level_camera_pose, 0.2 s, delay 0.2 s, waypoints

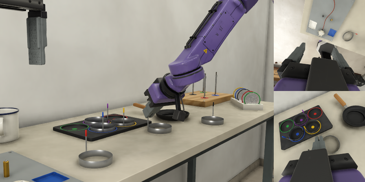R 37 188 905, -42 64 64, 84 0 55, 2. L -188 16 458, 0 100 0, 50 0 87, 94. Camera 250, 0 14 99, 100 -1 0
R509547476458564564584500555002 L453504365500600500550500587094

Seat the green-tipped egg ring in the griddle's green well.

R508537476458564564584500555000 L453504365500600500550500586094
